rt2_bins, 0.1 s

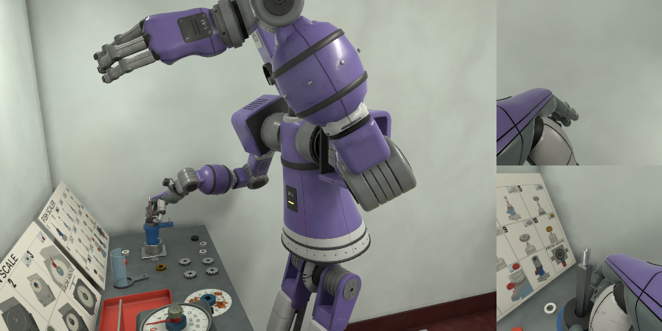R 352 -459 128, 48 11 -87, 20 -98 -1, 21, tips 16 22 106, 17 71 107, 6 45 63, -10 43 55. L 507 246 677, 32 -86 -40, -93 -36 3, 96, tips 15 12 123, 21 -106 124, 4 -106 125, -13 -107 122. Base. Camera 638 832 648, -46 -85 -24, -88 48 -1

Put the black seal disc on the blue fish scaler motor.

0 128 128 128 128 128 128 204 129 126 129 127 130 129 128 128 128 128 128 128 128 128 128 128 128 128 0 128 128 128 128 128 128 128 128 128 128 128 128 128 128 128
